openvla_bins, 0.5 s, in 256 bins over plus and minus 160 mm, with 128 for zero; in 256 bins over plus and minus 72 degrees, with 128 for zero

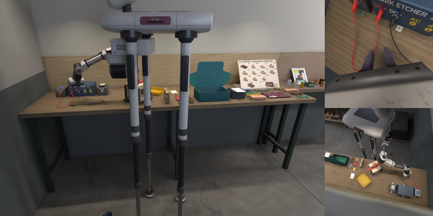R -718 -143 1585, -39 70 59, 70 -19 69, 28. Base. Camera 1366, 0 -92 -38

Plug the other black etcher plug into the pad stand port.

138 144 98 131 95 112 67 128 128 128
